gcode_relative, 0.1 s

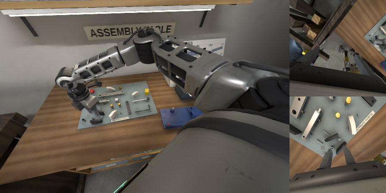R 470 -10 934, 0 0 -100, -89 -45 0, 34. L 436 363 1251, 0 0 -100, 0 -100 0, 110. Base. Head -38 48. Camera 102 -49 1346, 53 -41 -74, -62 -79 0

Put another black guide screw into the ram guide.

T1 G91 G1 X10.4 Y18.8 Z-0.4 A0.2 B0.0 C2.5 S34.2
